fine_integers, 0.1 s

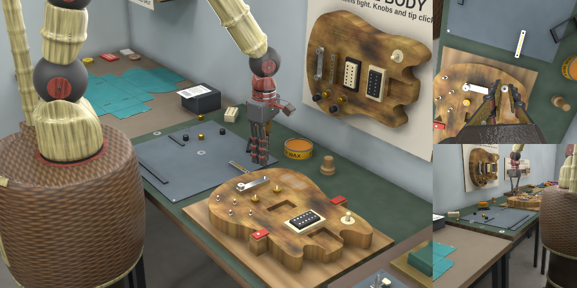R 520 -132 940, 0 1 -100, 89 45 0, 15. Base. Camera -166 -1270 1695, 38 79 -47, 90 -44 -2
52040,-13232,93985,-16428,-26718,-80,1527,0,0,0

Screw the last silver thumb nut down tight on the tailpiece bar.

51079,-16155,93830,-11804,-29092,43,11,3,-10,-4
